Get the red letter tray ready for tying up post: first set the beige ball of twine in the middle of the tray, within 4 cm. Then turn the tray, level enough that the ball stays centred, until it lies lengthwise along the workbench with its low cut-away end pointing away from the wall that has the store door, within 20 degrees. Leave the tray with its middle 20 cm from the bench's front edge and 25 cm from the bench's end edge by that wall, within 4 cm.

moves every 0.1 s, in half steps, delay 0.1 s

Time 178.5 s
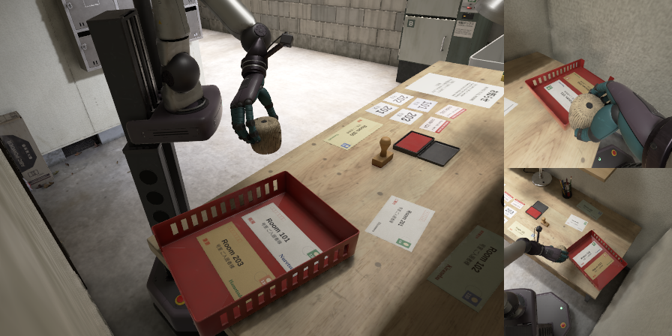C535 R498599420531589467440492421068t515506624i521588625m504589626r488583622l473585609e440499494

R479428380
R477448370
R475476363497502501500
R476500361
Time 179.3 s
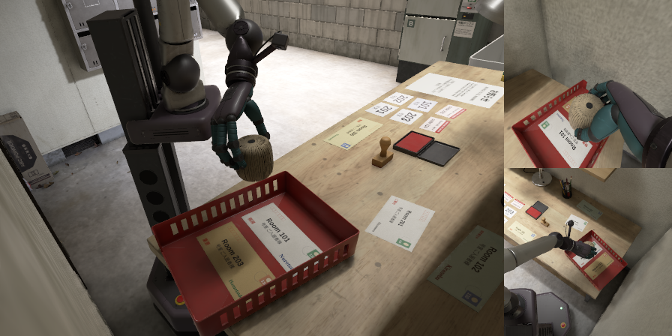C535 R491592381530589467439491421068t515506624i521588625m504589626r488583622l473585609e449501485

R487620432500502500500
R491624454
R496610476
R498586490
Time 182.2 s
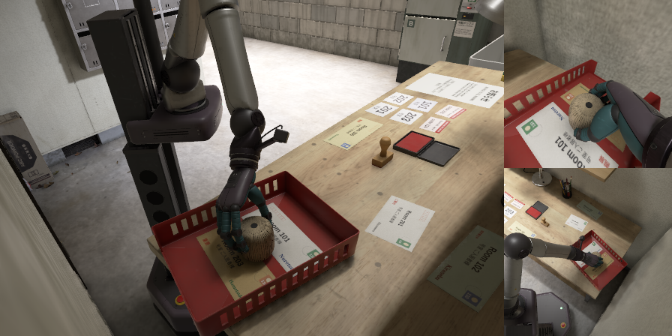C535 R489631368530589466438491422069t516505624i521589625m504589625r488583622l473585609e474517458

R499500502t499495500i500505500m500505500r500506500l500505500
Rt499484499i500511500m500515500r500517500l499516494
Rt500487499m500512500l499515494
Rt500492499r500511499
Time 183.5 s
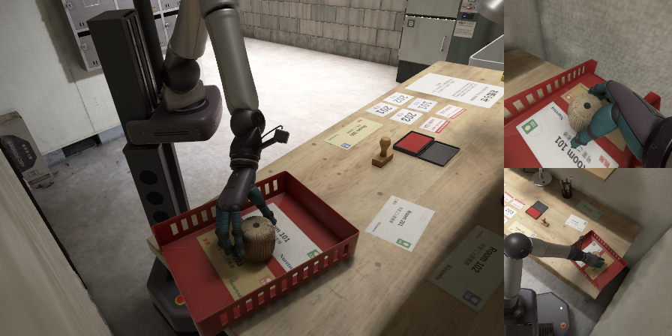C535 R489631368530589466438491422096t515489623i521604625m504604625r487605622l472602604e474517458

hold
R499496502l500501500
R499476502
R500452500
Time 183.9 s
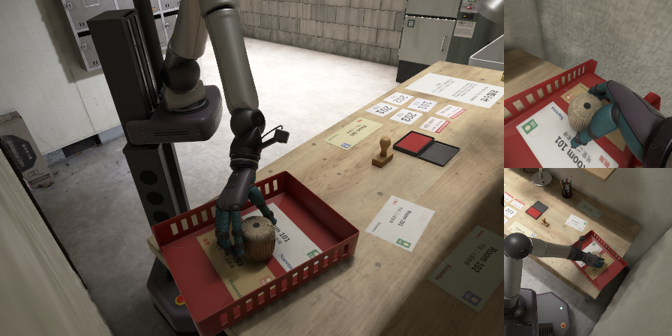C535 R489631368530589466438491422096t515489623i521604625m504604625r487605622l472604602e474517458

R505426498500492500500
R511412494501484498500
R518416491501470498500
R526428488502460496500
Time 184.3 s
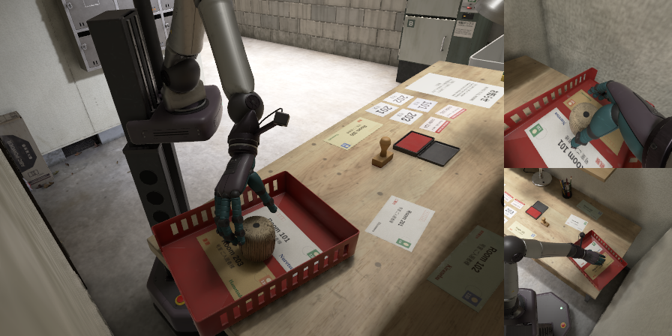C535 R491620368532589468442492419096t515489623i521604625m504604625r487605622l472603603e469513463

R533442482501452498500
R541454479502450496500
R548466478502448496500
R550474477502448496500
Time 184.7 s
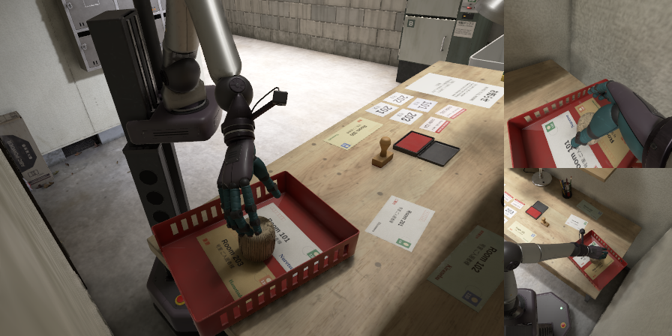C535 R497611366539589478464493407096t515489623i521604625m504604625r487605622l472603603e462509465

R553482476499450497500e404512431
R552486473499450497500e385526416
R556492473500450496500e374546402
R556496473502448496500e360570389
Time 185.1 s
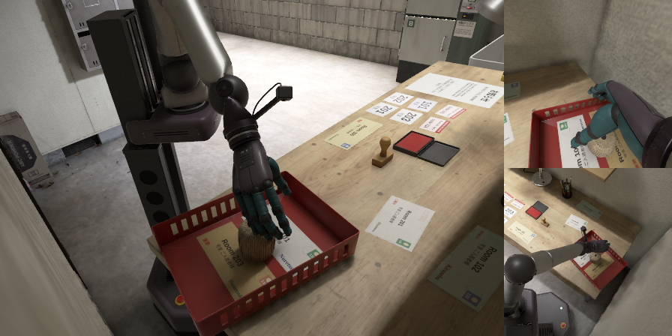C535 R506609362545589490490494401096t515489623i521604625m504604625r487605622l472603603e449510455

R558500474503448495500e357596381
R556504473501448494500e367622379
R556508473501448494500e385644383
R554514474500448496500
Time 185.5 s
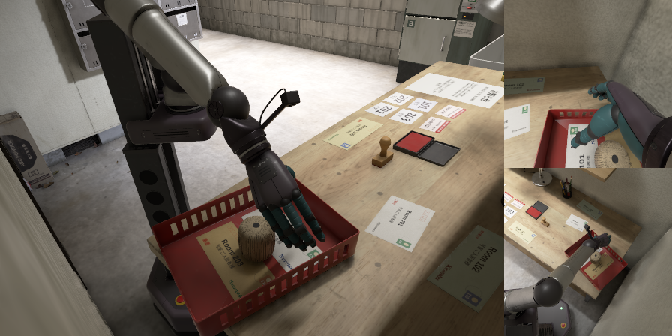C535 R515611358547588505518496402096t515489623i521604625m504604625r487605622l472603603e428523437

R550520477500448496500
R545528479500450496500
R536534484500460496500
R525536489500470496500
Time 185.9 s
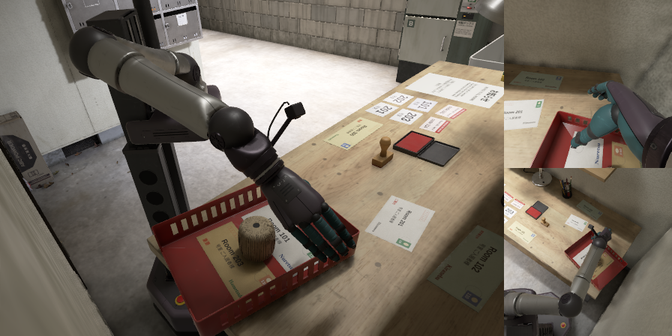C535 R523614355545587518544496410096t515489623i521604625m504604625r487605622l472603603e416548421

R513528495499482497500
R506518501
hold
R501502503
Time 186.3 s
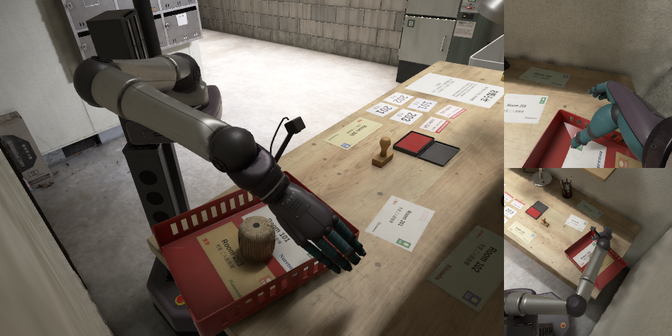C535 R525618354544587523553495416096t515489623i521604625m504604625r487605622l472603603e415561416

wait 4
R501498503
hold
R503498503
hold
hold
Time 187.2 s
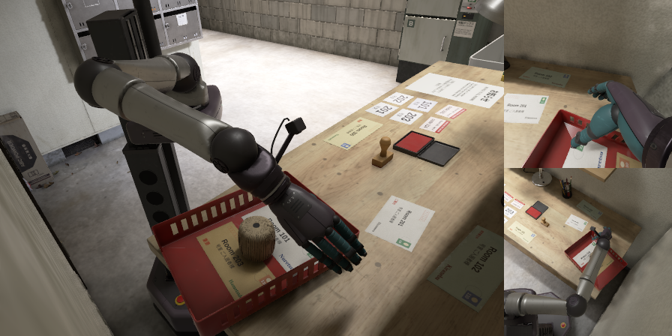C535 R526619354544587523553495416096t515489623i521604625m504604625r487605622l472603603e415562415

hold
R497518503t500503501i500497501m500496500r500497500l500498501
R497540503t500511501i500485501m500488500r500488500l500491504
R497560503t500511501m500488500r500488500l500492504
R497566501t500511500i500490499m500488500r500488500
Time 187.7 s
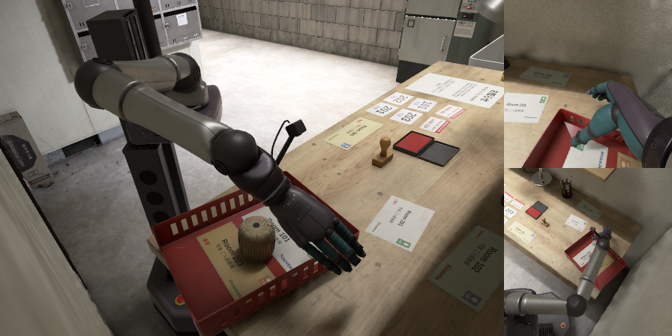C535 R526621354544587523553495416090t515494625i521598626m504599625r488600622l472600605e415563415

R499562502t500509499i500491499m500488500r500488500l500490503
R499550502t500510500i500489500m500488500r500488500
R499534502t500511500i500487500m500488500r500488500l500488501
Rt500511500i500488500m500488500r500488500l500488500
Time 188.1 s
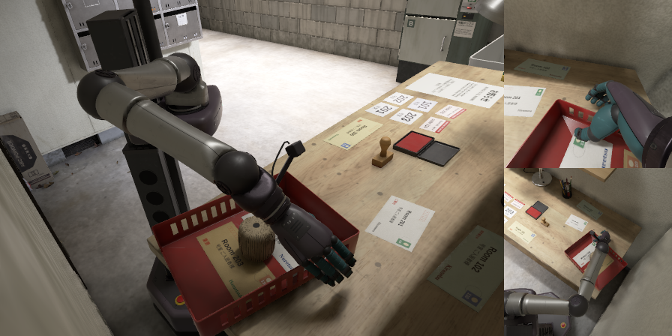C535 R526631354544587523553495416060t515507624i521582625m504583625r488583622l472588609e415568414

Rt500510500i500488500m500488500r500488500l500489500
Rt500510500i500493500m500489500r500489500l500488500
Rt500510500i500495500m500495500r500495500l500495500
Rt500500499i500498500m500499500r500496500l500494500
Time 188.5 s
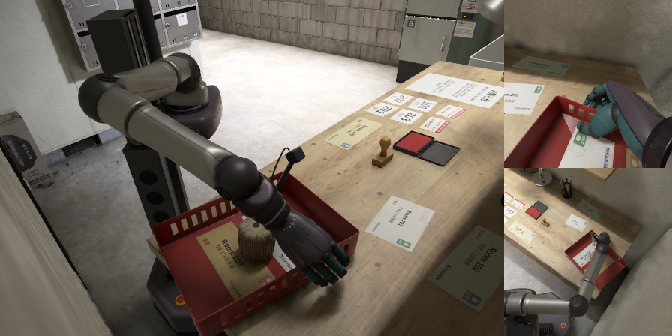C535 R526633354544587523553495416032t515520625i521567625m504568625r488568622l472573609e416570413

Rt500504498i500494499m500498499
Rt500502500i500499500m500499500r500499500
Rt500507500i500498500m500498500
Rt500506500i500499500m500499500
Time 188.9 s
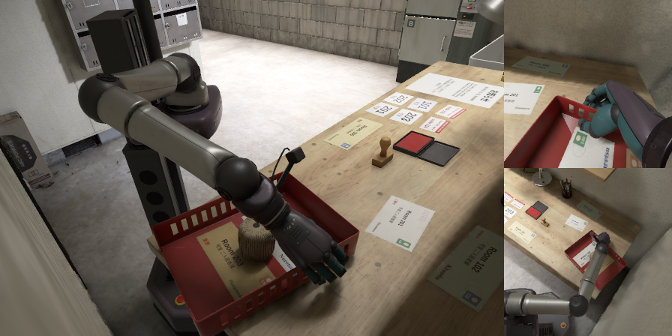C535 R526633354544587523553495416023t515526623i521563625m504565625r488565622l472567609e416570413

Rt500504500i500496500m500495500r500494500l501494500
Rt500503500i500496500
Ri500496500m500495500r500494500l500494500
Rt499503500i500495500m500495500r500494500l500494500
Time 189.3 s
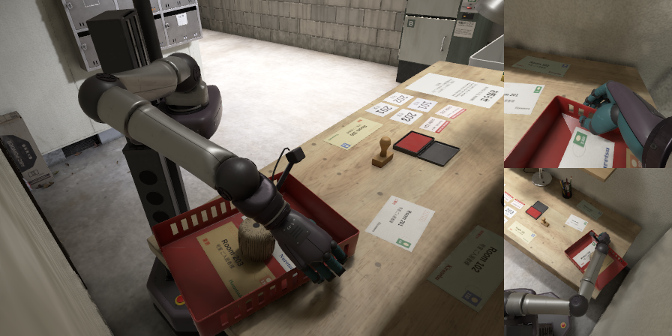C535 R526633354544587523553495416014t516531624i521560625m504561625r487561622l473562609e416570413

Ri500496500m500495500r500494500l500494500
Rt500503500i500495500m500495500r500494500l500494500
Rt500503500i500495500m500495500
Rt500503501i500495500m500496500
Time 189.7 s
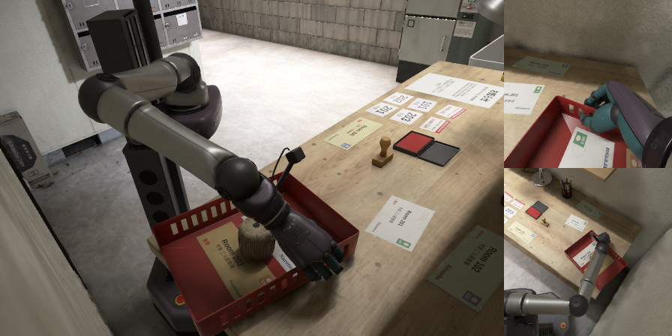C535 R526633354544587523553495416005t515534624i521555625m504555625r487553622l472555610e416570413

Rt500504501
Rt501507498i499495498m500498499r500495500l500496500
Rt503523490i498487494m501494497
Rt505537479i498479489m501490494
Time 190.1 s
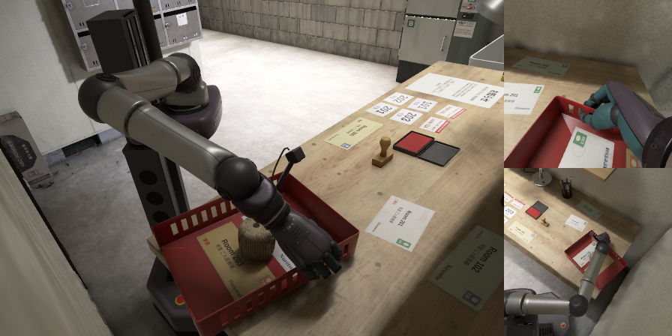C535 R525633354544587523553495416000t515537625i521552626m504551626r487550622l472552610e415569413

Rt506540475i498476487m501488493r502492496
R495498497500506500500t506540475i498475487m500487493
R491498491500512500500r502491495
R482498483500520500500r501492496
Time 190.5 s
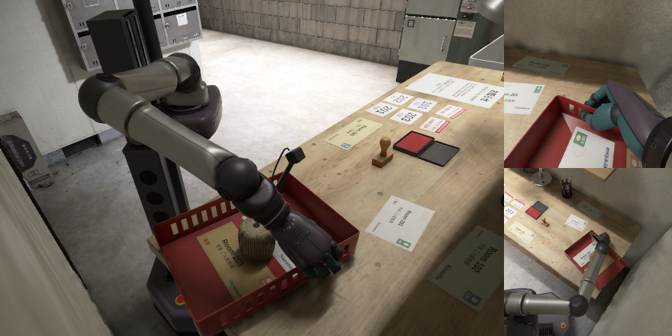C535 R525633354545587523553495415000t515539623i521551625m504550625r487549623l472550610e416569413

R477498474500528500500
R467498467500536500500r502492496l501497499
R461500464500542500500
R453500463500546500500
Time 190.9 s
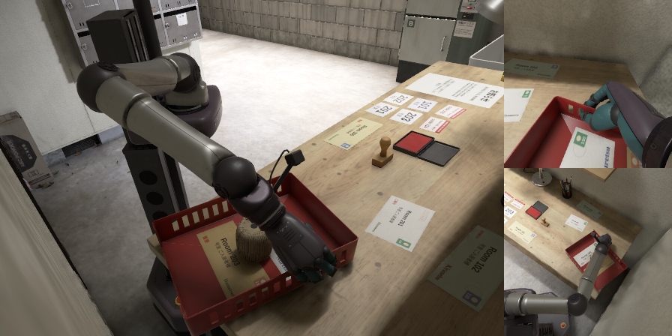C535 R522633350547587517542495409000t516538624i521550625m508550625r486549622l472549610e417563415

R449500463502550501500
R444502463502552501500
R443502467501552503500
R439502470501552503500i497478488l502499499
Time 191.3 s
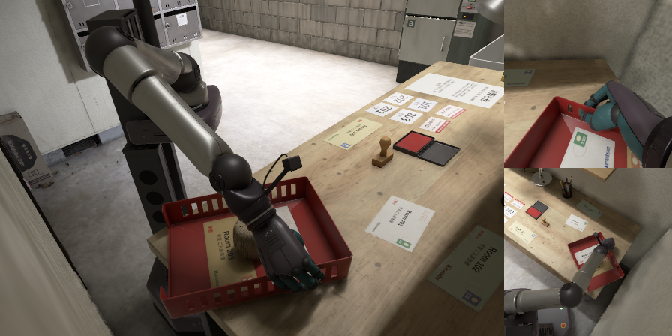C535 R515633344550586505518495402000t516538624i521550625m508549625r487549622l472549609e427546420

R436502472501552503500
R432500475500554500500e673452569
R431500477500556500500
R431500483499556502500r502491495
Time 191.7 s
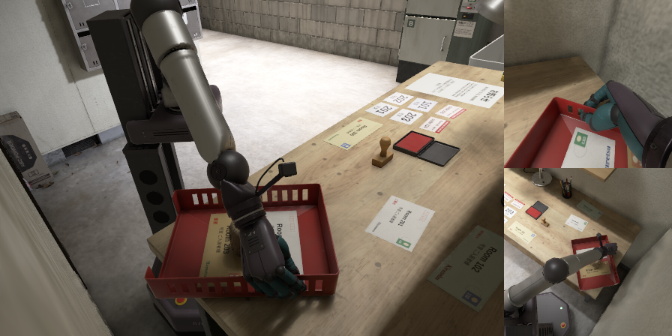C535 R506633339550587492492496400000t516538624i521549625m508549625r487549622l473550609e452532429

R433500489499554502500
R434500496499554502500
R436500501499554502500
R437500508501554503500
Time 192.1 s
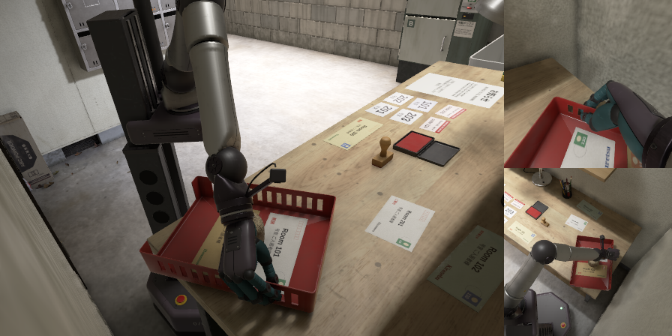C535 R495633335545586478464495407000t516538624i521549625m508549625r487549622l473549609e472531438

R439500513502552501500
R439500518502552501500e561516535
R439498522500552500500e549514532
R441498528499552502500e539510529
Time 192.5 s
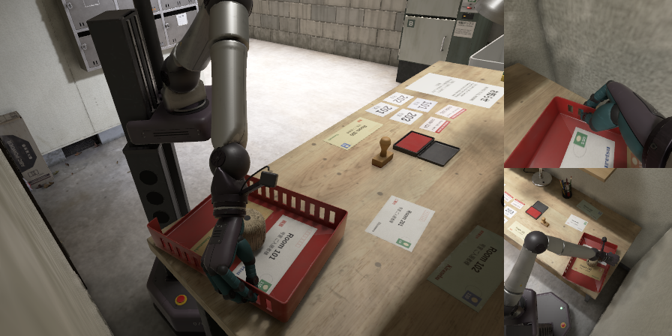C535 R485633336537587467439495421000t516538624i521549625m508549625r487548622l473549609e484534444

R441498532499554502500m498487492r503490495e528504524
R444498536500552500500e518498519
R447500539500552500500t505541475m499488493r502491495l500499499e507494514
R450500545500552500500m501492495r501492495e501490512
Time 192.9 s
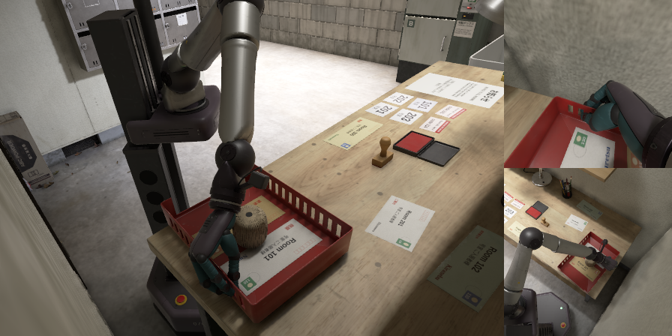C535 R476633340526587457420495441000t516538624i521550625m504549625r488549622l473549609e490535449

R453500549500552500500
R457500555500552500500
R460500558502552501500e492486507
R465498561502552501500e490486507
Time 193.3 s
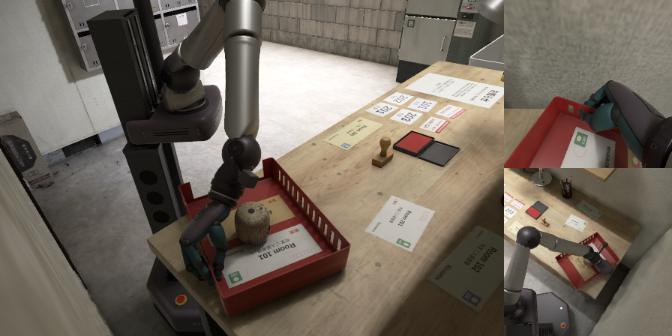C535 R468633347513586451407495465000t516538624i521550625m504550625r488549622l472550609e491534451

R468498564503552499500e486486502
R471500566501552498500e488486503
R476500570500552500500e488488503
R481500575500552500500e483486499
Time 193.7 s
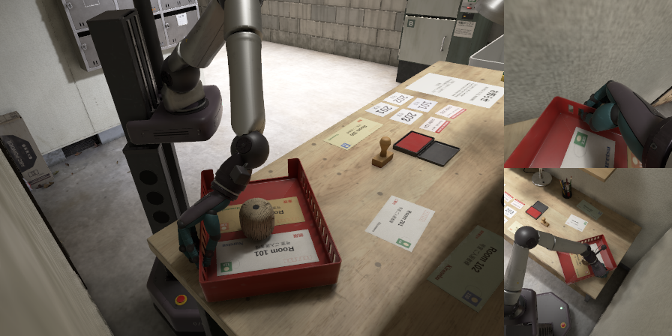C535 R462633357500587450400495492000t516539624i521550625m504550625r488549622l472550609e489532452

R486498577500552500500e483486499
R492498580501552498500e478484494
R496498580501552498500e479488493
R501498582503552499500e475488488
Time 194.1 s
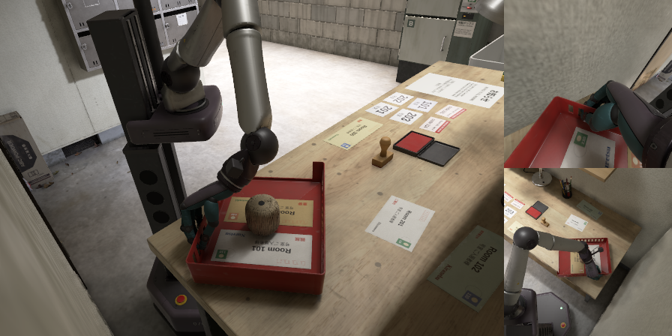C535 R460633369486586451402495520000t516539624i521550625m504550625r488549622l472550609e487529453

R508498583502550501500e476490489
R513498581500550500500e474492486
R517498578500548500500e471492482
R517498572501544498500e470494479
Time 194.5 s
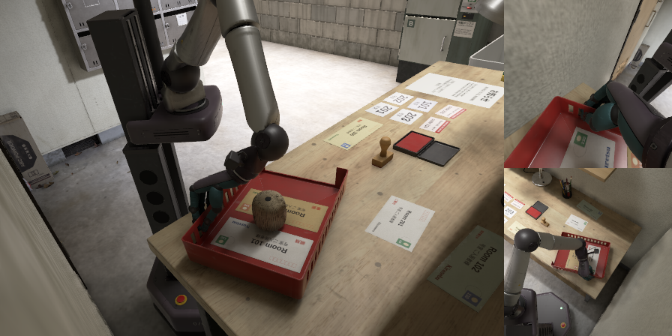C535 R460633382473586457411495546000t516539623i521550625m504550625r488549622l472550609e483528451

R518498561501538498500e471494478
R515498549501530498500e475496482
R513498535501522498500e481498484
R507498523e487500490
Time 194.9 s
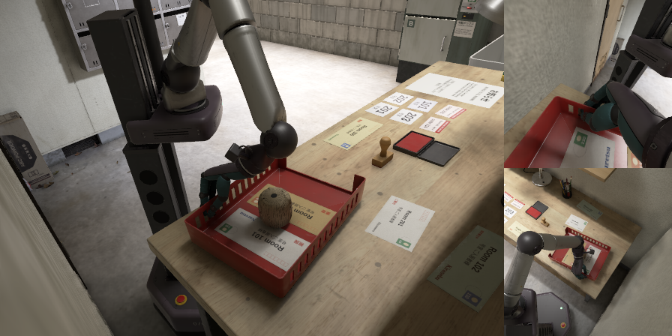C535 R463633392465586464423495564000t516539623i521550625m504550625r488549622l472550609e479527448

hold
hold
R498498504500502500500
hold
